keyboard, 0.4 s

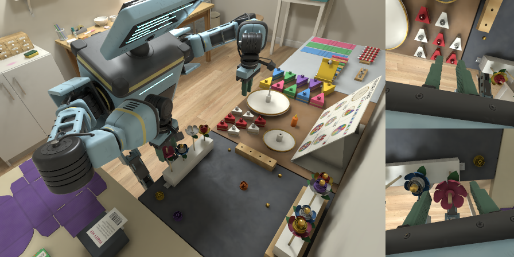R -138 637 561, 0 100 0, -53 0 -85, 68. L 188 570 820, 0 100 1, -65 1 -76, 24. Base. Camera 819, -5 68 73, 100 7 0

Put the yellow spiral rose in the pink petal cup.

R> d5 r37 s5
